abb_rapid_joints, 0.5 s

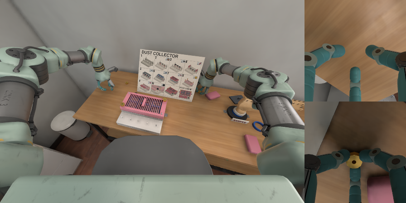R joints 84 33 -109 45 -100 77 -86, 650 -371 17, 9 0 -100, -25 -97 -3, 18, tips 0 -18 146, 14 8 145, -16 9 146. L joints 98 31 -124 59 -90 80 -117, 626 310 79, 0 0 -100, -44 -90 0, 36, tips 0 26 147, 23 -13 147, -23 -13 146. Torso joints 343. Base. Head 0 52. Camera 103 0 591, 61 0 -79, 0 -100 0
T_ROB_R: MoveAbsJ [83.8,33.1,-109.0,45.2,-100.1,77.0,-85.8], vmax, fine, tool0;
T_ROB_R: g_MoveTo 18.3;
T_ROB_R: Set_thumb [0.0,-17.7,145.6];
T_ROB_R: Set_index [13.6,7.6,145.3];
T_ROB_R: Set_middle [-15.9,9.0,145.7];
T_ROB_L: MoveAbsJ [97.5,30.9,-124.4,59.3,-90.4,79.6,-116.9], vmax, fine, tool0;
T_ROB_L: g_MoveTo 36.4;
T_ROB_L: Set_thumb [0.0,26.3,146.7];
T_ROB_L: Set_index [22.6,-13.0,146.7];
T_ROB_L: Set_middle [-22.7,-13.2,146.4];
Set_torso [343.3];
Set_base [0.0,0.0,0.0];
Set_head [0.0,51.9];

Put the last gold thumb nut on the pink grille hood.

T_ROB_R: MoveAbsJ [89.4,39.6,-110.8,57.9,-102.4,78.9,-85.1], vmax, fine, tool0;
T_ROB_R: g_MoveTo 3.1;
T_ROB_R: Set_thumb [0.0,-6.7,140.4];
T_ROB_R: Set_index [-1.5,-0.9,137.1];
T_ROB_R: Set_middle [-1.4,0.4,137.3];
T_ROB_L: MoveAbsJ [97.5,30.7,-124.4,58.9,-90.4,80.0,-109.0], vmax, fine, tool0;
T_ROB_L: g_MoveTo 37.1;
T_ROB_L: Set_index [22.9,-13.1,146.8];
T_ROB_L: Set_middle [-23.5,-13.2,146.4];
Set_base [0.0,-0.2,0.0];
